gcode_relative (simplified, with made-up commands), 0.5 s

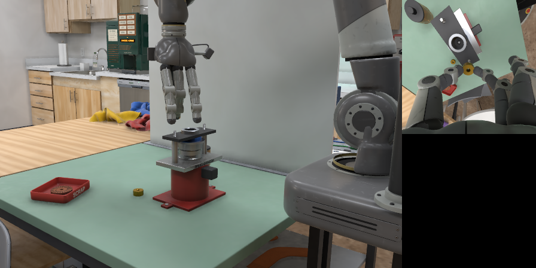R 501 109 252, 0 0 -100, -85 52 0, 21, tips 0 -25 175, 30 95 177, 0 19 178, -30 94 176. Camera -218 831 415, 64 -74 -22, -75 -66 1

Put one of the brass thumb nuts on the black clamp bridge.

G91 G1 X-0.9 Y1.1 Z-24.5 A0.0 B0.0 C0.0 S6.2
